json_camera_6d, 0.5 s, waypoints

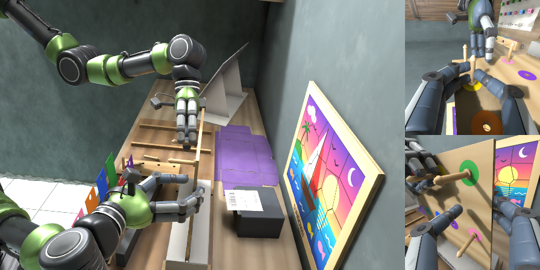R -28 101 590, 84 -20 51, 54 47 -70, 37, tips 0 -25 145, 12 29 148, -12 29 148. L -32 12 633, 3 71 -70, -1 70 71, 2, tips 0 10 145, 12 -10 146, -12 -8 147. Base. Camera 614, 9 -86 -50
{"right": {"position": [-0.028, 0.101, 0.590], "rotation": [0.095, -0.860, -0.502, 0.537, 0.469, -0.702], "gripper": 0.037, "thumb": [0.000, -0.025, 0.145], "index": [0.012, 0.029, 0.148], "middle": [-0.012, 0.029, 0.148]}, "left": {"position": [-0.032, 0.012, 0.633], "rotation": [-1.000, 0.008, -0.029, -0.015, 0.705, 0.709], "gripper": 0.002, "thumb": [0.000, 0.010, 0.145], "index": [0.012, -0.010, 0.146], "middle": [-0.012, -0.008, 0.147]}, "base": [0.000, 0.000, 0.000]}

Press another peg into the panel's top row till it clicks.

{"right": {"position": [-0.031, 0.101, 0.589], "rotation": [0.094, -0.860, -0.502, 0.530, 0.470, -0.706], "gripper": 0.022, "thumb": [0.000, -0.025, 0.145], "index": [0.012, 0.014, 0.144], "middle": [-0.012, 0.014, 0.144]}, "left": {"position": [-0.028, 0.011, 0.634], "rotation": [-0.999, 0.012, -0.037, -0.018, 0.703, 0.710], "gripper": 0.000, "thumb": [0.000, -0.013, 0.132], "index": [0.012, 0.010, 0.136], "middle": [-0.012, 0.011, 0.137]}, "base": [0.000, 0.000, -0.001]}
